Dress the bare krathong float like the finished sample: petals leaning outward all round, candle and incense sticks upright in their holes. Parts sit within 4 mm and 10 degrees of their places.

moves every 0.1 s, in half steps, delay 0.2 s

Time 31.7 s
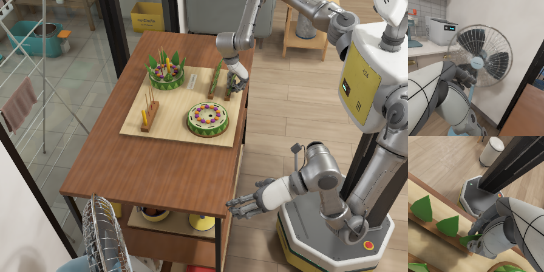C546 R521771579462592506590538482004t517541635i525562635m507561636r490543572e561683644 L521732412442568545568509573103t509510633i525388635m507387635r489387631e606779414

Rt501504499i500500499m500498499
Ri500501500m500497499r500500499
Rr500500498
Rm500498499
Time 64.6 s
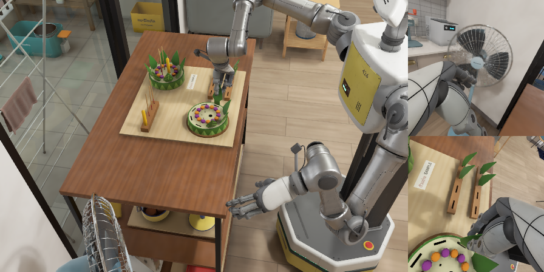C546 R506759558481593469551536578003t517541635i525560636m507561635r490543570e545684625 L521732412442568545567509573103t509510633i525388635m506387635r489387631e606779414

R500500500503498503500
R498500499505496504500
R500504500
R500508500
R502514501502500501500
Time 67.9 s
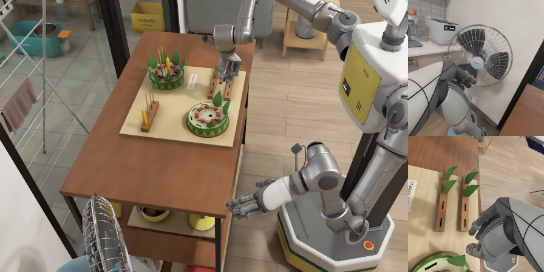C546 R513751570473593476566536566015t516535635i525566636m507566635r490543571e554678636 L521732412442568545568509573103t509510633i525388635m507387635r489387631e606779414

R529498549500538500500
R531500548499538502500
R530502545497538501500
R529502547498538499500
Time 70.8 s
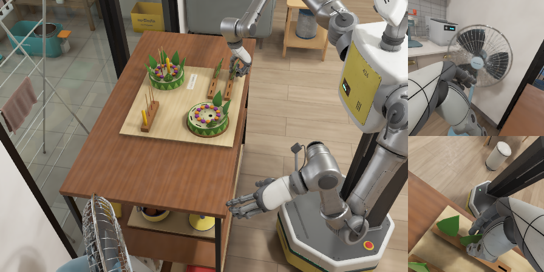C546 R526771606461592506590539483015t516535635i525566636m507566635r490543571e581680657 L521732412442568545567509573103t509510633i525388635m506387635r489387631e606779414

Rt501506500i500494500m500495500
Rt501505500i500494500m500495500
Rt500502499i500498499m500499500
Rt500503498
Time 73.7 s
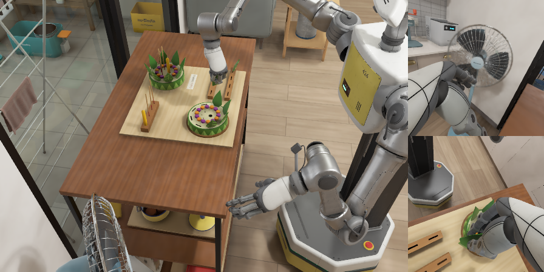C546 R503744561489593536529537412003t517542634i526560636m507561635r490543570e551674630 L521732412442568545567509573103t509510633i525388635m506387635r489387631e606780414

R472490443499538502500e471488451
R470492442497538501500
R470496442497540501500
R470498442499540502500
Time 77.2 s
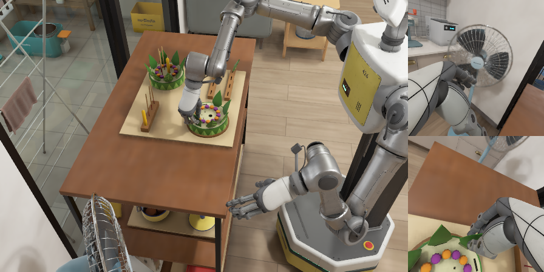C546 R483763523515595527448531421003t517542634i526560636m507561635r490543570e534682602 L521732412442568545568509573103t509510633i525388635m507387635r489387631e606779414

R501518503e496508492
R501514503t500501500
Ri500499500
Rt500499500i500501500m500501500
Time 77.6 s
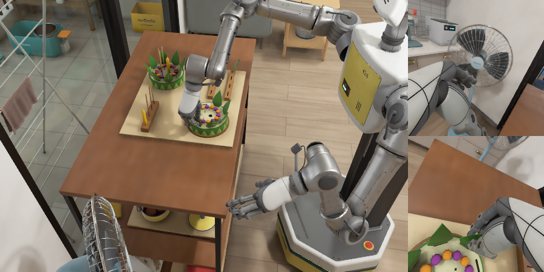C546 R483766523516595527448532421003t517541634i526560636m507561635r490543570e534683601 L521732412442568545568509573103t509510633i525388635m506387635r489387631e606779414

hold
Rt500499500i500502500m500502500
Rt500499500
Rt499497500i500504500m500503500
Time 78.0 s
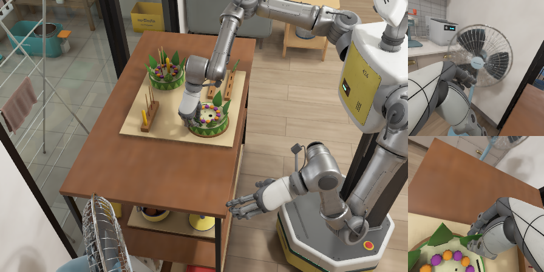C546 R483766523515595527448531421005t517540634i526561636m507562635r490543570e534683601 L521732412442568545568509573103t509510633i525388635m507387635r489387631e606779414

Rt499495500i500505500m500504500r500500501
Rm500503500
Ri500502500
R502496501
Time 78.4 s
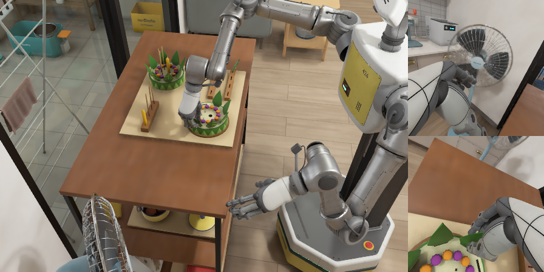C546 R483766523515595527448531421014t516536634i526566636m507566635r490543571e534683601 L521732412442568545568509573103t509510633i525388635m506387635r489387631e606779414

R500476494
R495452490
R497428495500494500500
R501422509500486500500
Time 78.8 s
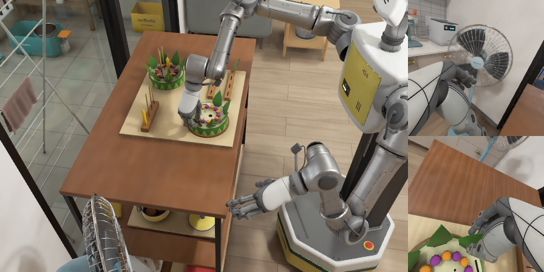C546 R483762522515595527448531421015t516535634i526566636m507566635r490543571e534681600 L521732412442568545567509573103t509510633i525388635m507387635r489387631e606779414

R512444535500474500500e512476523
R521470559503464499500
R528490572503462499500
R529498574501460498500
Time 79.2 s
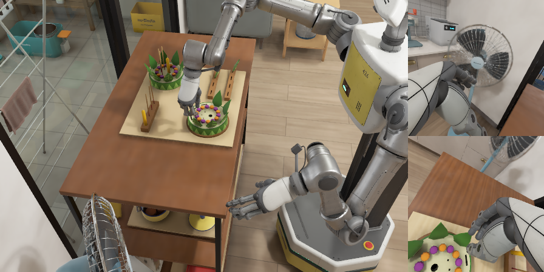C546 R484750528510595530462532413015t516535634i526566636m507566635r490543571e537676606 L521732411442568545568509573103t509510633i525388635m507387635r489387631e606779414

R529502574503460499500
R527502574503460499500
R527502574503462499500
R529502574503460497500e526502544
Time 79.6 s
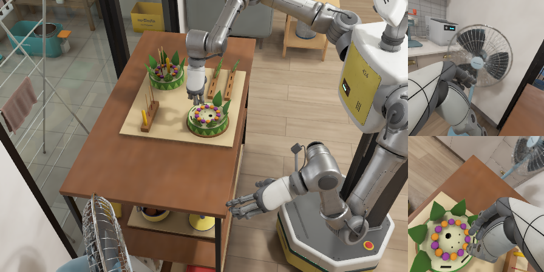C546 R489750543501594533488533406015t516535634i526566636m507566635r490543571e542677618 L521732412442568545568509573103t509510633i525388635m507387635r489387631e606779414

R529502574503460497500e525500539
R530502572503460499500e525504539
R529502574503462499500e527504540
R528502576503460499500
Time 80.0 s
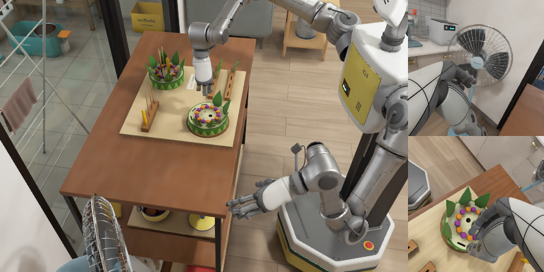C546 R495751558492594533516534407015t516535634i526566636m507566635r490543571e549677628 L521732412442568545568509573103t509510633i525388635m507387635r489387631e606779414

R526502575503460499500
R527502574504460499500
R529502574504462499500
R529502574502462501500
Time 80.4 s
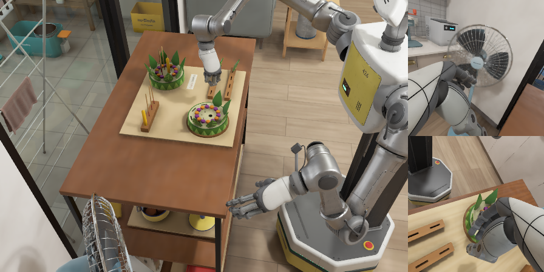C546 R500751574483594531541535416015t516535634i526566636m507566635r490543571e556678637 L521732412442568545568509573103t509510633i525388635m506387635r489387631e606779414

R529502574502460501500
R529502574503460499500e535496530
R529502574504460499500e535494528
R527502574504462501500e534496525
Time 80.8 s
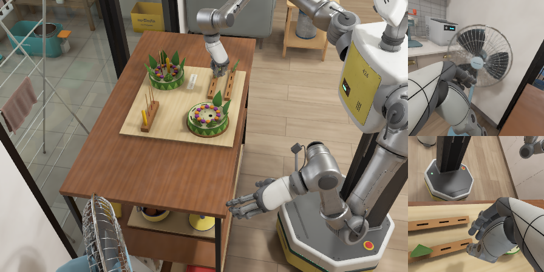C546 R505752589474593525563536432015t516535634i526566636m507566635r490543571e565678646 L521732412442568545568509573103t509510633i525388635m507387635r489387631e606779414

R526502575502462501500
R526500575502460501500
R527502574504460501500
R527506574504462501500
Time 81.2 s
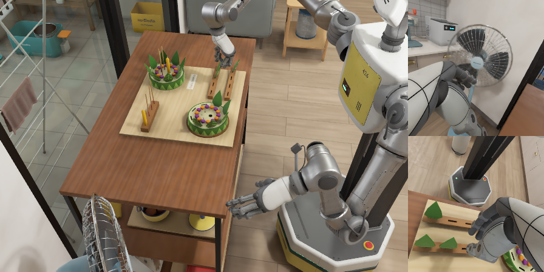C546 R510752604467593518580538453015t516535634i526566636m507566635r490543571e574677652 L521732412442568545568509573103t509510633i525388635m506387635r489387631e606779414

R526512571502462501500
R519516565502466501500
R512524548502476501500
R504528528502486501500
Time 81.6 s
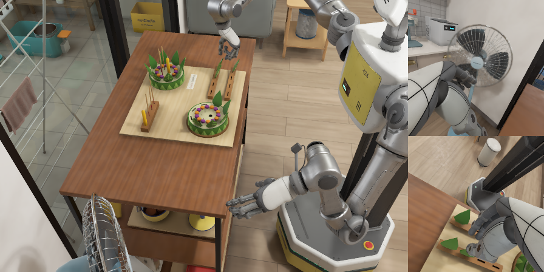C546 R515755619462592509589539476015t516535634i526566636m507566635r490543571e583677657 L521732412442568545568509573103t509510633i525388635m506387635r489387631e606779414

R501518511
hold
hold
hold
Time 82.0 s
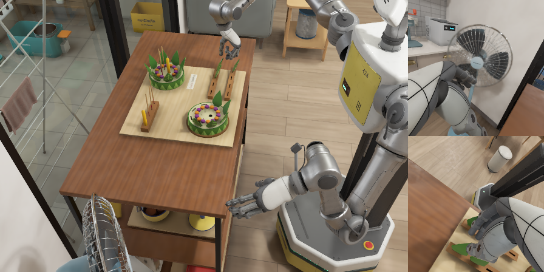C546 R515759623462592507590539482015t516535634i526566636m507566635r490543571e584678658 L521732412442568545568509573103t509510633i525388635m506387635r489387631e606779414

hold
hold
R501498496
R502498494
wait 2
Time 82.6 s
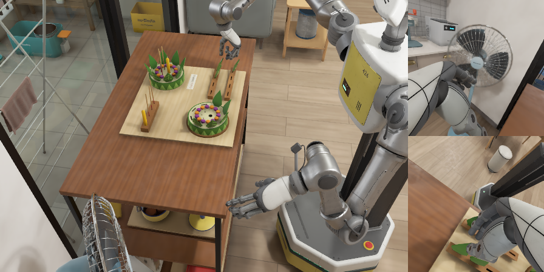C546 R515759623461592507590539482015t516535634i526566636m507566635r490543571e584678658 L521732412442568545568509573103t509510633i525388635m506387635r489387631e606779414

hold
R496512501500498500500
R489528503
R482542503
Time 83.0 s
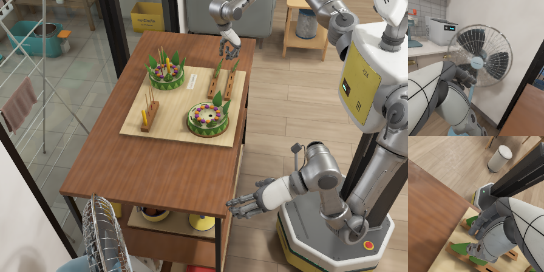C546 R515760622461592507590539482015t516535634i526566636m507566635r490543571e584678658 L521732412442568545568509573103t509510633i525388635m506387635r489387631e606779414

R482544503e474514490
R487538502
R489524501499498502500
R496514499
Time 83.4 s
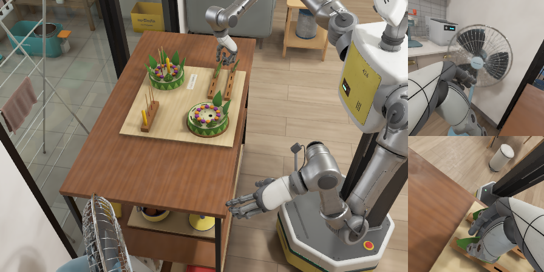C546 R511769623462592507590539483015t516535634i526566636m507566635r490543571e579681656 L521732412442568545568509573103t509510633i525388635m507387635r489387631e606779414

R500502500
hold
Rt500502500i500498500m500498500
Rt501506500i500494500m500495500
hold
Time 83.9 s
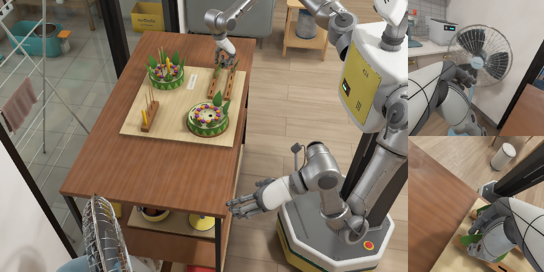C546 R510771623461592506590539483015t516535634i526566636m507566635r490543571e578682656 L521732412442568545568509573103t509510633i525388635m506387635r489387631e606779414

Rt501505500i499494500m500495500
Rt501505500i499494500m500495500
Rt500499500m500495500
Rt500502499i500499499m500500499
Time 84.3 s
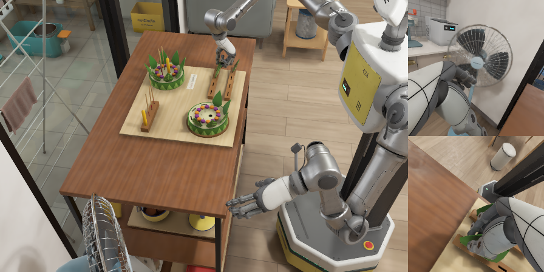C546 R510771623461592506590539483004t517541635i526560636m507561635r490543571e578682656 L521732412442568545568509573103t509510633i525388635m507387635r489387631e606779414

Rr500500499
hold
hold
hold
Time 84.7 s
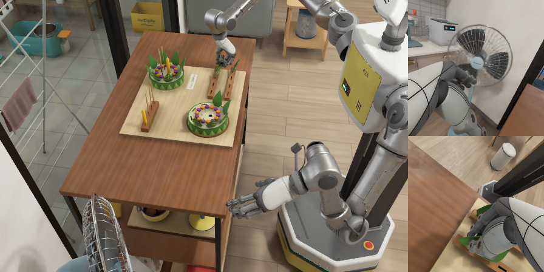C546 R510771623461592506590539483003t517540635i526559636m507561635r490543570e578682656 L521732412442568545568509573103t509510633i525388635m507387635r489387631e606779414

R503474499500502500500
R501450496500504500500
R499438485500512500500
R492442472500522500500
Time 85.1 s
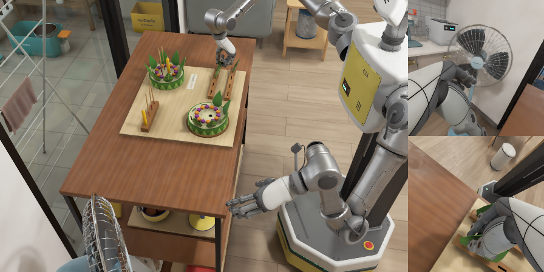C546 R510768623461592506590539483003t517541634i526560636m507561635r490543570e579681656 L521732412442568545568509573103t509510633i525388635m506387635r489387631e606779414

R487454460501532498500
R485468455501536498500
R483478453500538500500
R485484455500538500500
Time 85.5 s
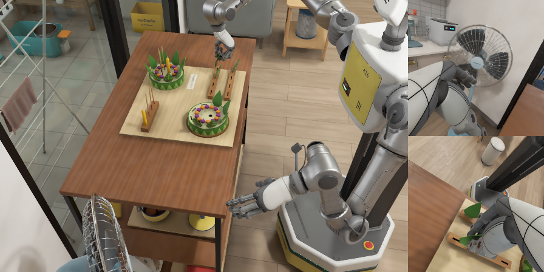C546 R508757618464592513586539467003t517541634i526560636m507561635r490543570e576679654 L521732412442568545567509573103t509510633i525388635m506387635r489387631e606779414

R485486455498538499500e471494478
R485486455498538499500
R483488453500538500500
R483490455500538500500
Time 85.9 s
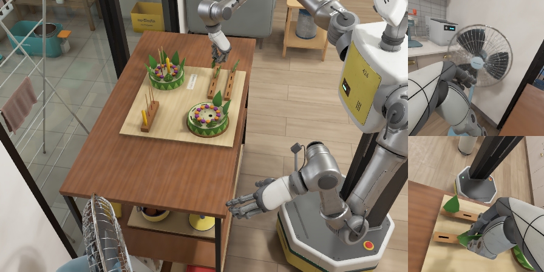C546 R504754609469592523574538444003t517541634i526560636m507561635r490543570e571678650 L521732412442568545567509573103t509510633i525388635m507387635r489387631e606780414

R483490455499538502500
R485490455499538502500
R485492455498538499500
R485492455498538499500
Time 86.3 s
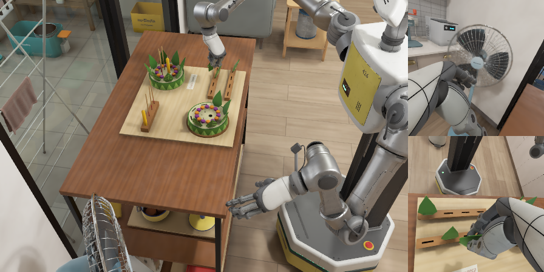C546 R500752600477592531555539426003t517541634i526560636m507561635r490543570e566678646 L521732412442568545567509573103t509510633i525388635m506387635r489387631e606780414

R482492457500538500500
R482492457499538502500
R484494457499538502500e476494476
R485494455499536502500
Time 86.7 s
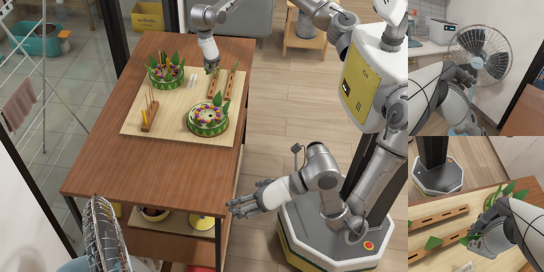C546 R497751591487592536533538414003t517541634i526560636m507561635r490543570e561678642 L521732412442568545567509573103t509510633i525388635m507387635r489387631e606780414

R484494457498538499500
R484494457498538499500
R484496459499538502500
R482496457499538502500
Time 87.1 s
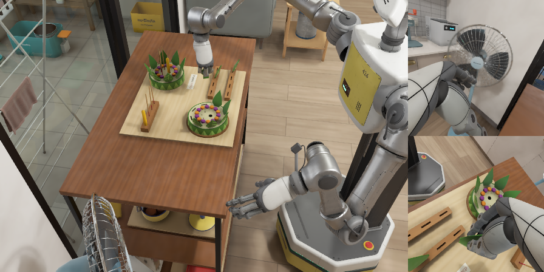C546 R493750582497593537508538408003t517541634i526560636m507561635r490543570e557677638 L521732412442568545567509573103t509510633i525388635m506387635r489387631e606780414

R484494457499538502500
R484494457499538502500
R484494459499536502500e478492470
R484496459498536499500
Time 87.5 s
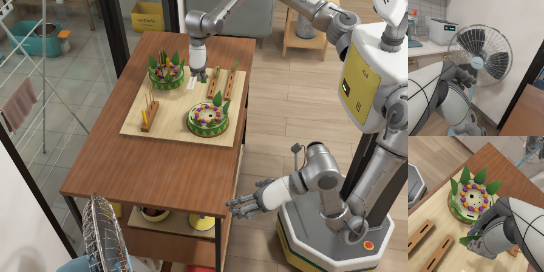C546 R489750573507593537482538409003t517541634i526560636m507561635r490543570e553677633 L521732412442568545567509573103t509510633i525388635m507387635r489387631e606780414

R484494459500538500500
R484496457499538502500
R484496459499538502500
R484498459499538502500
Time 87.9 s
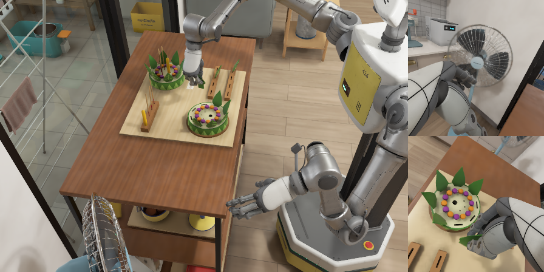C546 R486749564517593534458538417003t517541634i526560636m507561635r490543570e549675627 L521732412442568545567509573103t509510633i525388635m506387635r489387631e606780414

R484498459499538502500
R484498459499538502500
R485500460499538502500e480492462
R485502460499538502500
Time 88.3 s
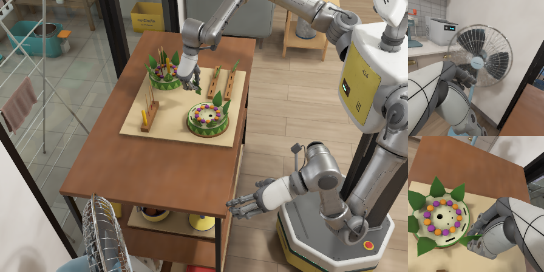C546 R482749555525593527437537432003t517541634i526560636m507561635r490543570e545675621 L521732412442568545567509573103t509510633i525388635m507387635r489387631e606780414

R485502460499538502500
R485504460500538500500
R483506461499538502500
R485512460499538502500
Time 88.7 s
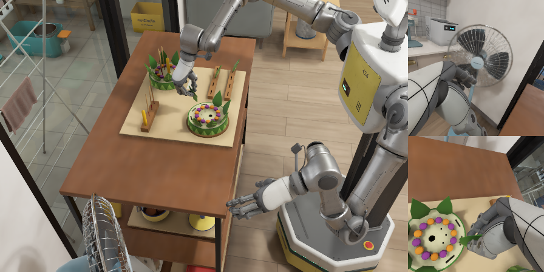C546 R478750546531593519420537452003t517541634i526560636m507561635r490543570e541674613 L521732412442568545567509573103t509510633i525388635m507387635r489387631e606779414

R487520462499536502500
R487526467499532502500
R493532481500520500500
R500534494500508500500
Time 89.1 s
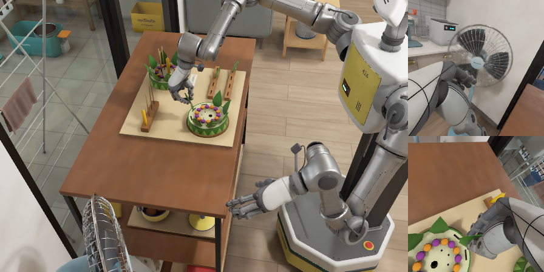C546 R475753538535593510410536475003t517541634i526560636m507561635r490543570e537676605 L521732412442568545567509573103t509510633i525388635m507387635r489387631e606779414

R502524501e496510492
hold
R503496499499500502500
hold
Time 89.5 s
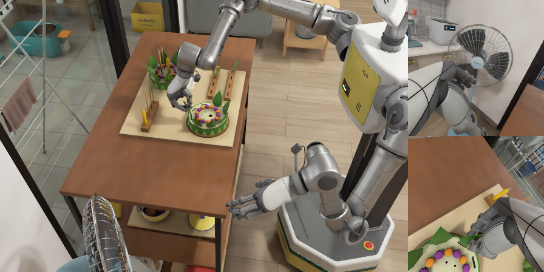C546 R474759536536593508409537481003t517541634i526560636m507561635r490543570e536678603 L521732412442568545567509573103t509510633i525388635m507387635r489387631e606779414

hold
hold
hold
R503500503
R503500505
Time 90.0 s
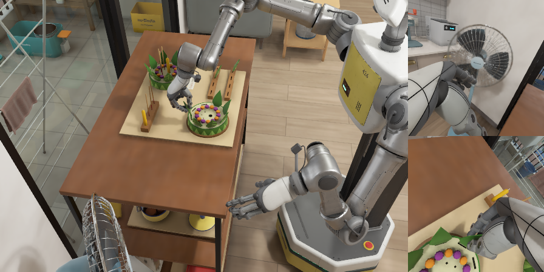C546 R474759536535593508409536481003t517541634i526560636m507561635r490543570e536677603 L521732412442568545567509573103t509510633i525388635m507387635r489387631e606779414

hold
hold
hold
R503502499503502499500
R503506499504504499500
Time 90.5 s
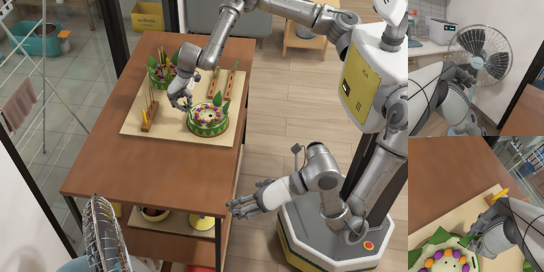C546 R474759536535593508409536481003t517541634i526560636m507561635r490543570e536678604 L521732412442568545568509573103t509510633i525388635m506387635r489387631e606779414

R503512499
R502514501
hold
R501502503
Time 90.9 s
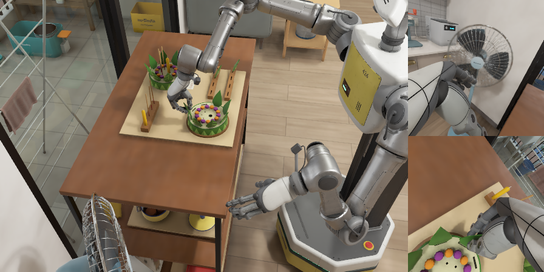C546 R474762536536593509409537483003t517541634i526560636m507561635r490543570e535679602 L521732412442568545567509573103t509510633i525388635m506387635r489387631e606779414

hold
hold
R502490501
R504484501
R504486501
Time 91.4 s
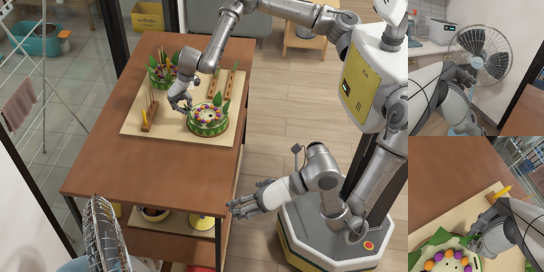C546 R474762536536593509409537483003t517541634i526560636m507561635r490543570e535679602 L521732412442568545567509573103t509510633i525388635m506387635r489387631e606779414

hold
hold
hold
R501502503
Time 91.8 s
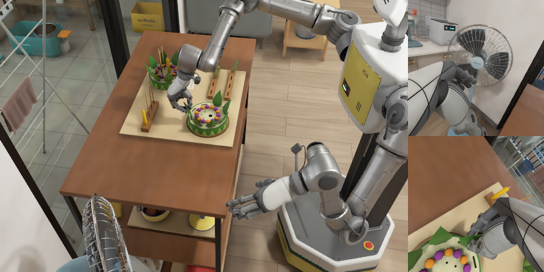C546 R474760536536593509409537483003t517541634i526560636m507561635r490543570e535678603 L521732412442568545567509573103t509510633i525388635m507387635r489387631e606779414

R501504503
R502510501
R502514501
R502510501
hold
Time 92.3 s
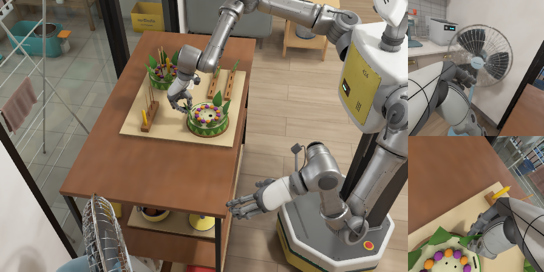C546 R474762536536593509409537483003t517541634i526560636m507561635r490543570e535679603 L521732412442568545567509573103t509510633i525388635m506387635r489387631e606779414

hold
R502490501
R502484501
R502486501
